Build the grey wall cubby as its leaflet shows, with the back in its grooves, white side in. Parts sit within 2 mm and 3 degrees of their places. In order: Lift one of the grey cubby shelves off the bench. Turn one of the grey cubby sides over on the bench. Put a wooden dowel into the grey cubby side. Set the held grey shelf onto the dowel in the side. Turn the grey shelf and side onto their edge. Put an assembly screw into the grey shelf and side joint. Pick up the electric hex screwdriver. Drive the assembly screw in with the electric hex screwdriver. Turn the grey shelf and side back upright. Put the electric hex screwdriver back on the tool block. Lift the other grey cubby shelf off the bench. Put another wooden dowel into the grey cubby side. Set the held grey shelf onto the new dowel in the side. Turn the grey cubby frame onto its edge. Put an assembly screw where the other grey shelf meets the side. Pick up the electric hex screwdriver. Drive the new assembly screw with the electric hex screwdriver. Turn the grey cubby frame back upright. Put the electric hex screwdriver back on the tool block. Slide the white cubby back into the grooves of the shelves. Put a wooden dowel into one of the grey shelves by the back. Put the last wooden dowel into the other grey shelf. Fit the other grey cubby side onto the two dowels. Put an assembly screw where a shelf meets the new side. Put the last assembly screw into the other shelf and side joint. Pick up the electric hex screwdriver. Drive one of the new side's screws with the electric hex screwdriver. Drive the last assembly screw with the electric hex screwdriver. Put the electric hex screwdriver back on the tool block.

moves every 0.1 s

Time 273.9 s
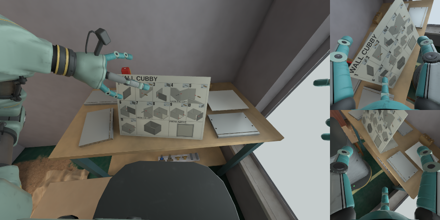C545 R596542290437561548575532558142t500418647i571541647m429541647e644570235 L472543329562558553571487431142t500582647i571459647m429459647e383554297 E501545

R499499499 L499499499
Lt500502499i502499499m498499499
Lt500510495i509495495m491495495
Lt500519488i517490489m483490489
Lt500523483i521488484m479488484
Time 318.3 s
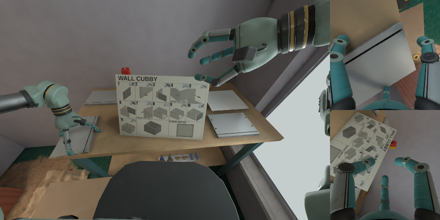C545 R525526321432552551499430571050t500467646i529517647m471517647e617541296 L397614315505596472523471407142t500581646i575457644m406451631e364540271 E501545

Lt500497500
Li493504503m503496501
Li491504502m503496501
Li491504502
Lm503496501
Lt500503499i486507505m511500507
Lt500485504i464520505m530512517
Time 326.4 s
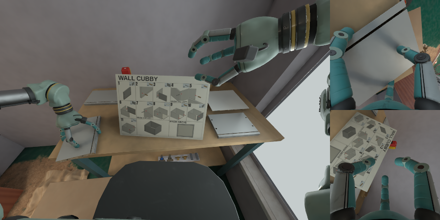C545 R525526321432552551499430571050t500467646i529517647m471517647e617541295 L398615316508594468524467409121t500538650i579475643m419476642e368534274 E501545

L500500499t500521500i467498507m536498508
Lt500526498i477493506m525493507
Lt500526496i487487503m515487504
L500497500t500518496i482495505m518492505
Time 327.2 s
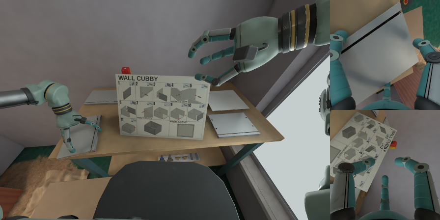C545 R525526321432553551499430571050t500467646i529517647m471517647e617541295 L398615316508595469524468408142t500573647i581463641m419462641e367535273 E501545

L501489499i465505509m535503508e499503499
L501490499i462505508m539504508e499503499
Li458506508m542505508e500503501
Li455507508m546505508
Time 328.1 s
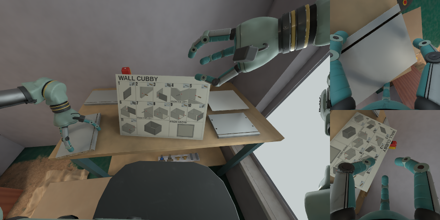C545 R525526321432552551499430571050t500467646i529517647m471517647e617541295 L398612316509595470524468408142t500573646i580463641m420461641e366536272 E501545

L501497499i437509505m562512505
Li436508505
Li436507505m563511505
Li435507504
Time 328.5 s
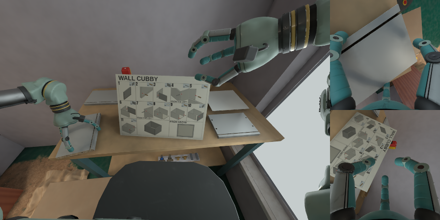C545 R525526321432553551499430571050t500467646i529517647m471517647e617541295 L398612316509595470524468408142t500573646i580462641m420461641e366536272 E501545

Li435506504m565508504
Li434506504m565507504
Li434505504m565509505
Li433504503m565508504
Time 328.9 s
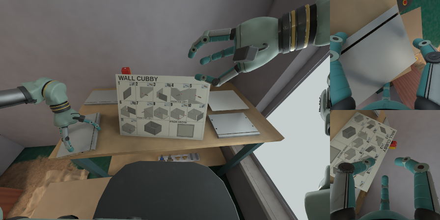C545 R525526321432552551499430571050t500467646i529517647m471517647e617541295 L398612316509595470524468408142t500573646i579460641m420460640e366536272 E501545

Li433504503
Li432503502m566508504
Li432503502m567507504
Li432502502
Li431502502m567506504
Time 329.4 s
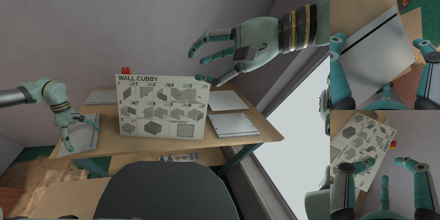C545 R525526321432552551499430571050t500467646i529517647m471517647e617541295 L398612316509595470524468408142t500573646i579459641m419460640e366536272 E501545

Lm568505504
hold
Li431502502m568504504
Lm569504503
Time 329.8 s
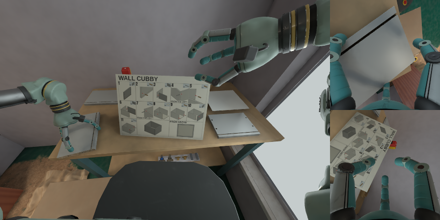C545 R525526321432552551499430571050t500467646i529517647m471517647e617541295 L398612316509595470524468408142t500573646i578457640m419459640e366536272 E501545

Lm570503503
hold
Li432504502
hold
hold
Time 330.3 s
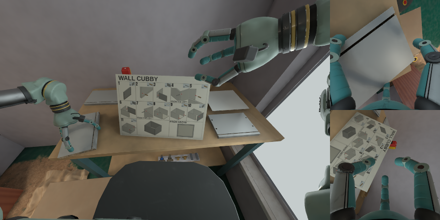C545 R525526321432552551499430571050t500467646i529517647m471517647e617541295 L398612316509595470524468408142t500573646i578455640m419459640e366536272 E501545

hold
hold
hold
Li432509503
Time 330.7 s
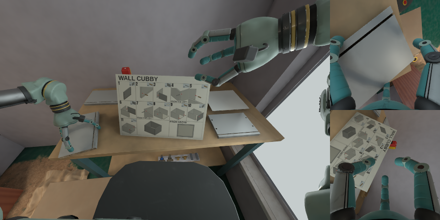C545 R525526321432553551499430571050t500467646i529517647m471517647e617541295 L398612316509595469524468408142t500573646i578451639m418460640e366536272 E501545

Lm571500502
Li433510503
Li433511504
hold
Li434512504m570503503
hold
Li434513504
Li435514505
hold
Li435515505
Li436515505
Li436515505
Li436515505
Li436515505m570502503
Li436516505
Li436516506
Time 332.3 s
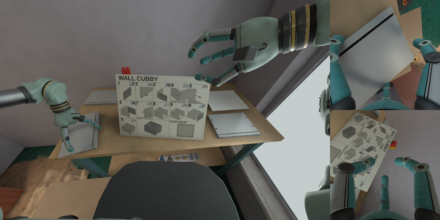C545 R525526321432552551499430571050t500467646i529517647m471517647e617541295 L398612316509595469524468408142t500573646i579453639m419459640e366536272 E501545

hold
hold
Lm570502502
hold
hold
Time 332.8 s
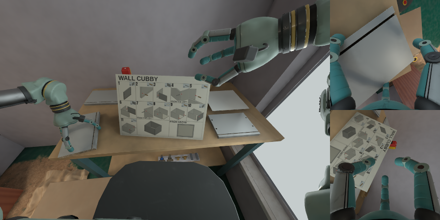C545 R525526321432553551499430571050t500467646i529517647m471517647e617541295 L398612316509595469524468408142t500573646i580455639m420457640e366536272 E501545

hold
hold
hold
Li435513505m570502502
hold
hold
hold
hold
hold
Li434512505
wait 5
L501495499
L501493499
L502488500i434511505
L504484502
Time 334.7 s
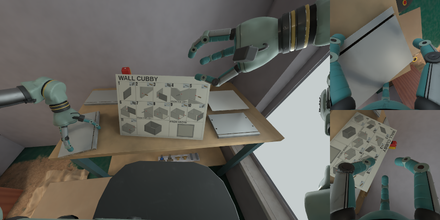C545 R525526321432553551499430571050t500467646i529517647m471517647e617541295 L398611316509595469524468408142t500573646i580455639m420457640e366536271 E501545

L508480507
L513478512
L517477516
L519477518
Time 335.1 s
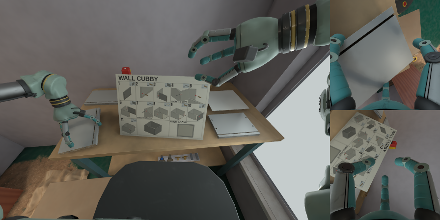C545 R525526321432552551499430571050t500467646i529517647m471517647e617541295 L400606319509595470524468408142t500573646i580455639m420457640e368533274 E501545

L517480516
L513484512i433511505
L508489507
hold
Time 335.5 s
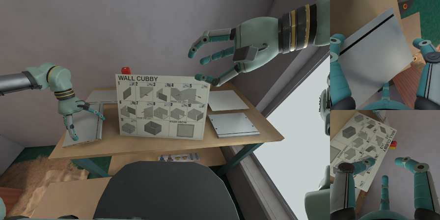C545 R525526321432552551499430571050t500467646i529517647m471517647e617541295 L405601324509595469524468408142t500573646i580455639m420457640e371530278 E501545

hold
L502497499i433510504
hold
hold
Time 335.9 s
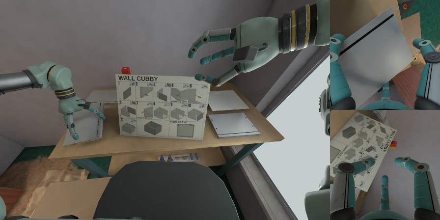C545 R525526321432552551499430571050t500467646i529517647m471517647e617541295 L405601324509595470524468408142t500573646i580454639m420457640e371530279 E501545

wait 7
Li433510504
hold
hold
R501497498
R501495498e499498501 L500498499e502497503
R501492498e499495501 Li433509504e502496504
R501489499e500492501 Le502494504
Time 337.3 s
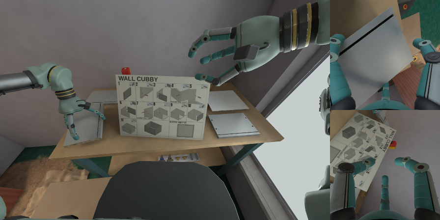C545 R525526320432552551499430571050t500467646i529517647m471517647e617541295 L405602324509595469524468408142t500573646i580454639m420457640e371531279 E501545

R501486499e500489500 Le501493505
R501484499e500486500 L501498499e501491505
R501481498e500483500 Le501490505
R501479498e500481500 Le502489506
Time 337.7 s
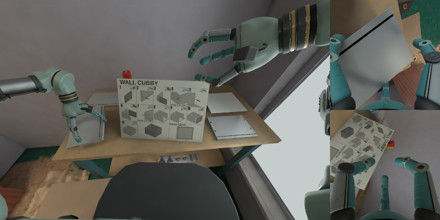C545 R525526321432552551499430571050t500467646i529517647m471517647e617541295 L405607324509595469524468408142t500573646i579454639m420457640e371533280 E501545

R501476498e500479500 Le502488506
R501474499e499477501 Le502487506
R501472499e499474501 Li433510504e502486507
R501470499e500473501 Le503484508
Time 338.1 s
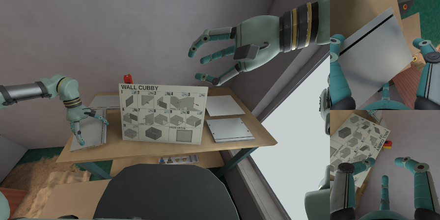C545 R525526321432553551499430571050t500467646i529517647m471517647e617541295 L405614324509595469524468408142t500573646i579454639m420457640e371537281 E501545

R501469498e500471500 Le503483508
R501468498e500470500 Le504483508
R501467498e499470501 Le503485508
R501467498e499470501 Le504485508
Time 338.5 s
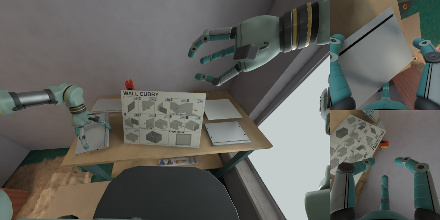C545 R525525320432553551499430571050t500467646i529517647m471517647e617541295 L405623324509595469524468408142t500573646i579454639m420457640e372541282 E501545

R501466499e499470501 Le504485508
R501466499e499470501 Le505485508
R501467499e499470501 Le505486508
R501468498e499471501 Le505486508
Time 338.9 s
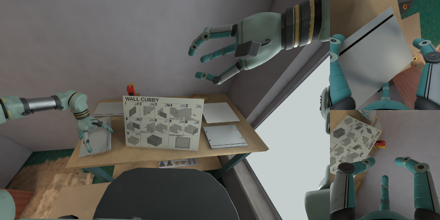C545 R525524321432553551499430571050t500467646i529517647m471517647e617540295 L405632324509595469524468408142t500573646i579454639m420457640e373545284 E501545

R501469498e500471500 Le506485509
R501470498e500472500 Le506485509
R501472498e501474500 Le506486508
R502474498e501476500 Le506486508
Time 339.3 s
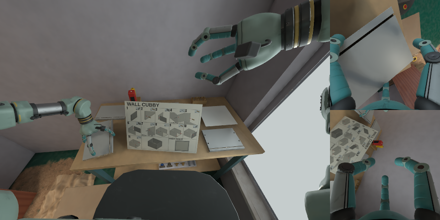C545 R525525320432553551499430571050t500467646i529517647m471517647e617541295 L405641324509595469524468408142t500573646i579454639m420457640e374550286 E501545

R501476499e501478500 Le506488508
R501479499e500481500 L501497499e506490507
R501482498e500485500 Le506492506
R501485498e499488501 Le504494505
